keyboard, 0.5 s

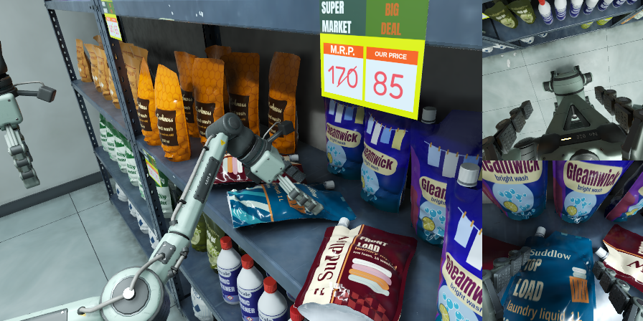R 102 447 676, 68 73 8, 12 0 -99, 116. L -446 302 619, 0 100 0, 54 0 -84, 116. Camera 1379, -5 46 89, 99 11 0

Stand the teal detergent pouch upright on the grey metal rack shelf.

R> d5 f17 w1 x10
